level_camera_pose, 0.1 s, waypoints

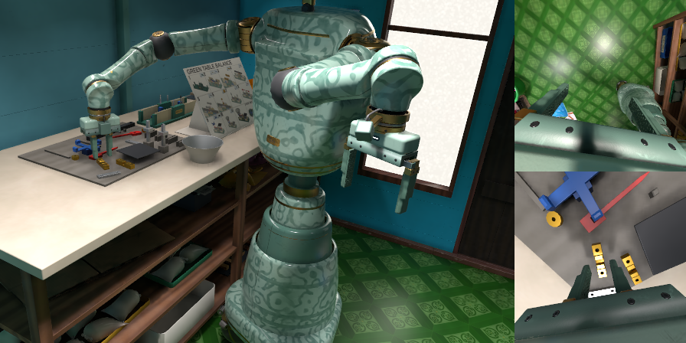R -459 551 1357, 0 100 1, 78 -1 63, 35. L 229 334 724, 0 100 0, -63 0 78, 110. Base. Camera 603, 3 39 92, 100 -7 0
R385638589500600501578499563035 L557584431500600500437500578110 B500500500

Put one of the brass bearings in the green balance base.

R385644590500600500580500560035 L557583431
